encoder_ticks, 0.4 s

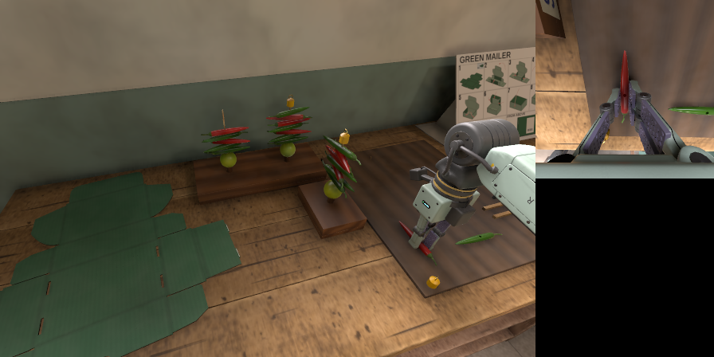R joints 86 99 -82 105 -79 95 -6, 632 -264 889, 0 0 -100, 43 -90 0, 12. Torso joints 618. Base. Camera 240 12 1356, 75 11 -65, 15 -99 0
3031,3176,1109,3245,1146,3127,1981,12,618,0,0,2048

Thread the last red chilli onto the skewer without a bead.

3030,3188,1124,3237,1161,3139,1979,9,618,0,0,2048
